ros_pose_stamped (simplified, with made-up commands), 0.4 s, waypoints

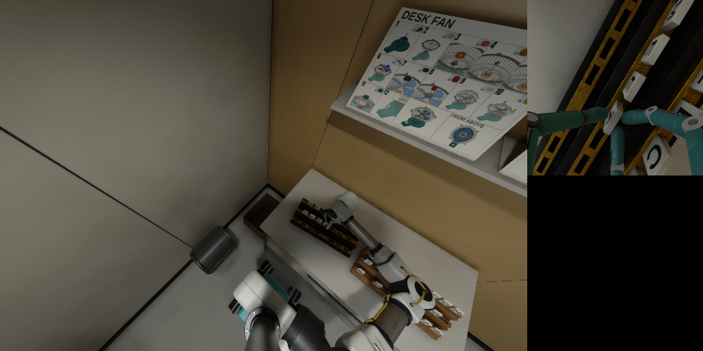R 538 -5 106, -2 1 -100, 99 15 -1, 15, tips 0 -16 198, 9 9 197, -9 9 197. Base. Camera 36 42 1126, 41 37 -83, 67 -74 0
pose: {position: {x: 0.5384, y: -0.0051, z: 0.1059}, orientation: {x: -0.651, y: -0.759, z: 0.002, w: 0.009}}
gripper: {position: 0.0153}
thumb: {thumb_x: 0.0000, thumb_y: -0.0161, thumb_z: 0.1981}
index: {index_x: 0.0094, index_y: 0.0093, index_z: 0.1973}
middle: {middle_x: -0.0093, middle_y: 0.0088, middle_z: 0.1970}
base: {forward: 0.0000, left: 0.0000, turn_left: 0.000}

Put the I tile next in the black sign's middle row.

pose: {position: {x: 0.5333, y: -0.0606, z: 0.1554}, orientation: {x: -0.651, y: -0.759, z: 0.001, w: 0.009}}
gripper: {position: 0.0492}
thumb: {thumb_x: 0.0000, thumb_y: -0.0316, thumb_z: 0.1992}
index: {index_x: 0.0269, index_y: 0.0160, index_z: 0.1994}
middle: {middle_x: -0.0257, middle_y: 0.0153, middle_z: 0.1990}
base: {forward: 0.0001, left: 0.0001, turn_left: 0.000}
